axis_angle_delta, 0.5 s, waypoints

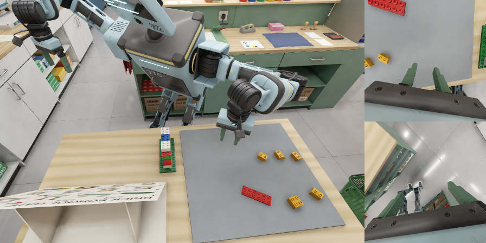R 434 -313 220, 0 0 -100, 0 -100 0, 110. L 358 456 101, 0 0 -100, 13 -99 0, 41. Base. Camera 789 495 625, -60 -33 -73, -49 87 0

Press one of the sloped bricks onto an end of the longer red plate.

right position: 0.0 0.0 0.0
left position: -5.5 13.8 -4.2; rotation: 0.00 -0.02 -1.00 18.7
base: 0.0 0.0 0.0
